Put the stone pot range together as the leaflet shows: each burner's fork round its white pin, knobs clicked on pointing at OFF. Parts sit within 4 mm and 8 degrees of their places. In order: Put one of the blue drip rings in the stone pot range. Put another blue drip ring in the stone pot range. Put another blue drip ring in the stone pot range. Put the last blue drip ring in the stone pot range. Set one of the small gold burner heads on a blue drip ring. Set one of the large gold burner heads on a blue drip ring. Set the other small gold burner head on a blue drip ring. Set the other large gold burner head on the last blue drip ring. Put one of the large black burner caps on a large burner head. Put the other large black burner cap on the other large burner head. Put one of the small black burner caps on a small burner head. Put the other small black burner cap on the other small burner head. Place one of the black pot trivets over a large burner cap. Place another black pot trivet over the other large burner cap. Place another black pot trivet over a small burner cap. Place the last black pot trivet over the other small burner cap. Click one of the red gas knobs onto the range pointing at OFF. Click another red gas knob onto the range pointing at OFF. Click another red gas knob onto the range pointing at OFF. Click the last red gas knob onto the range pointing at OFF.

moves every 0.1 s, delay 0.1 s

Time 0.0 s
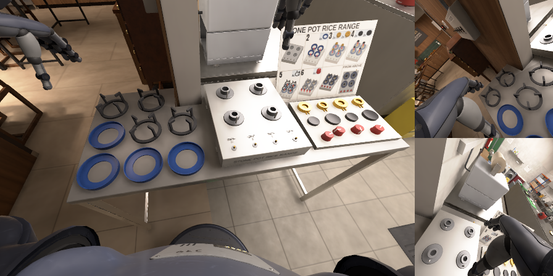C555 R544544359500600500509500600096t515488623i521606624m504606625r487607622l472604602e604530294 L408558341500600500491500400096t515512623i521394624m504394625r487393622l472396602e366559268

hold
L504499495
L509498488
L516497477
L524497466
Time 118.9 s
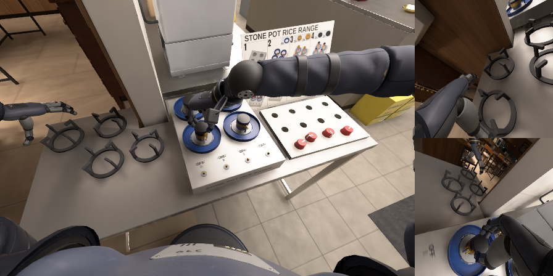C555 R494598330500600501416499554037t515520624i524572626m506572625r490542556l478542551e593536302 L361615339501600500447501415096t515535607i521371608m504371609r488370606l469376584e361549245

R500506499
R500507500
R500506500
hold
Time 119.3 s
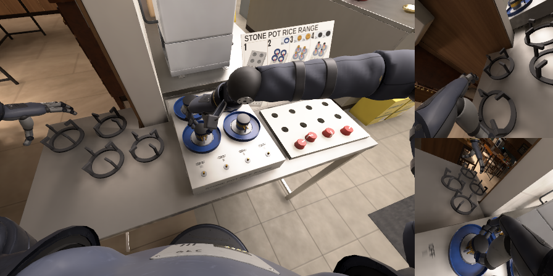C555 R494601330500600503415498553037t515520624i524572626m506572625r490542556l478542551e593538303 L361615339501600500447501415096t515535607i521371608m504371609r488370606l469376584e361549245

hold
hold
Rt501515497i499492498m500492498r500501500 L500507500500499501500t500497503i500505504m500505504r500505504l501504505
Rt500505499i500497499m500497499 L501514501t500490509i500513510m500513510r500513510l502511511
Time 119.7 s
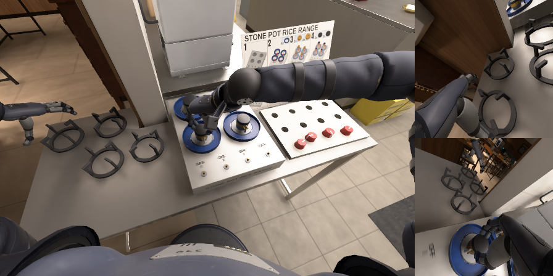C555 R494601330500600503415498553037t515520624i524572626m506572625r490542556l478542551e593538303 L361615339501600500448501415096t515535607i521371608m504371609r488370606l469376585e361549245

Rt500499500i500501500m500501500r500499500 L501515501t500489509i500513510r500513510l502511511
Rt500498500i500502500m500502500r500499500 L500512500t501490507i500513509m500513509r500512509l501511509
Rt500497500i500504500m500503500 L500507499t501493504i500513508m500513508r500512507l501511508
R500499500t500496500i500504500m500504500 Lt500502499i500508505m500506503r500506503l500506505
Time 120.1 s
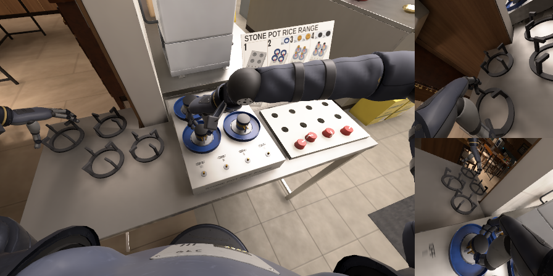C555 R494601330500600503416498553041t515517624i524574625m507574626r490542556l478542551e593538303 L361620339500600500448500414096t515527615i521386620m504385621r488385617l472389597e361550246

R500495501t500493500i500509500m500509500r500500503l500498504 Lt500502498i500500499m500499498l500501501
R501489501t500495500m500507500r500499504l500499503 Lt500500499i500498497
R510485501i500505500r500499508l501498506 Lt500495502i500504500m500505501r500502501l500501501
R521485501500501500500l500500503 Lt500490505r500505502l500504503
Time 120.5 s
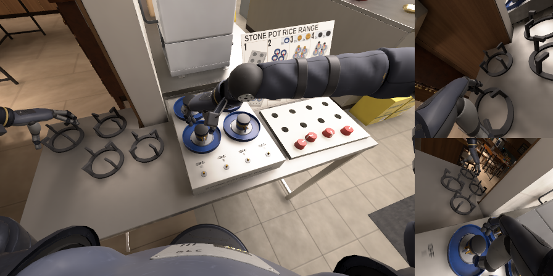C555 R494598330500600503415498553056t515511624i524582625m507582626r490541560l478541554e593537302 L362621339500600500448500414096t515527614i521391622m504386621r488390619l472392600e361550246

R536489504500503500500l500500503e528493481 Lt500494503i500503502
R547494505499503500500r500500502l500500502 Lt500496502i500501501m500505502
R552497506499503500500 Lt500497501i500503501m500508502r500503501l500502501
R553500505499503500500r500500501 Lt500495502i500505502m500509503r500503500
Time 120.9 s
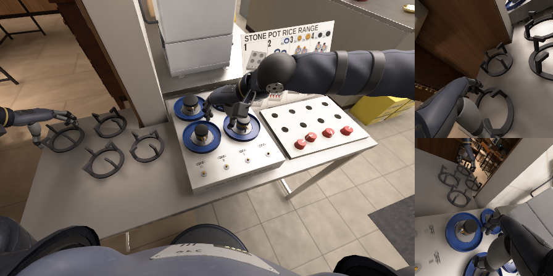C555 R511594332500600502418499557057t515511624i524583625m507582626r490540565l478540558e605535295 L362621339500600500448500414096t515520618i521395624m504388622r488394621l472397603e361550246

R553502506500504499500l500500501 Lt500494503i500506503m500512504r500504500l500502501
R553504506500504499500e531507466 Lt499490504i500506503r500504500l501503502
R553505506499504500500l500499501e527507466 Lt499490503i500506502m500514503
R553505506499504500500e524507466 Lt498490502r500502500
